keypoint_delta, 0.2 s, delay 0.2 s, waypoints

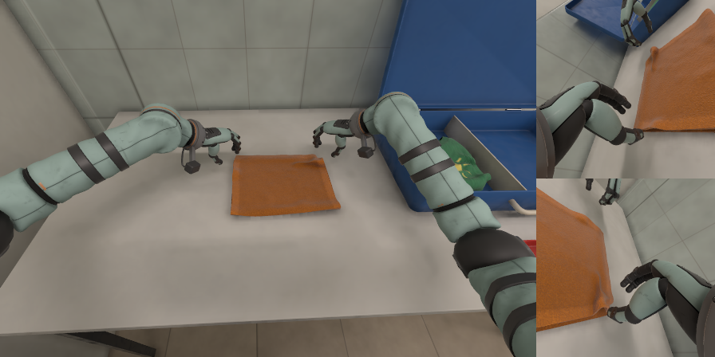R 161 421 484, -5 99 16, -77 -14 63, 38, tips 13 14 104, 18 65 105, 3 65 105. L -100 418 451, 10 97 22, -74 22 -64, 38, tips 12 -14 104, 18 -65 105, 3 -65 105. Base. Head -3 36. Camera 508, 1 75 66, 100 -1 0

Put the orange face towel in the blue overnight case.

R460490461506500498494500498t500499500i500500500m500500500 L503501517482499503506505485t500501500i500500500m500500500 B500499500 E503502
